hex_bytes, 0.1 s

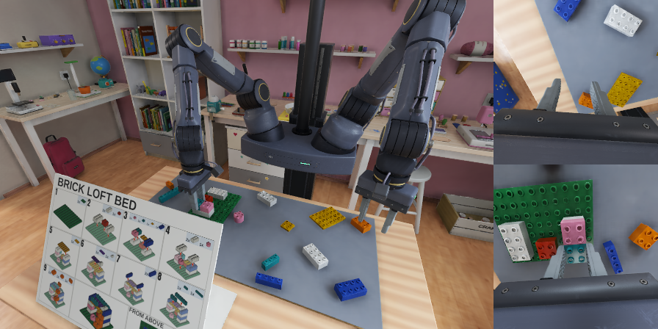R -159 504 609, 0 100 0, -39 0 -92, 30. L 311 428 440, 0 100 0, -72 0 70, 45. Base. Camera 557, 0 51 86, 100 0 0

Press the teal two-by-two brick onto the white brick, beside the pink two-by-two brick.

7FE8037F58008008009DA80080080080080080096A800800800
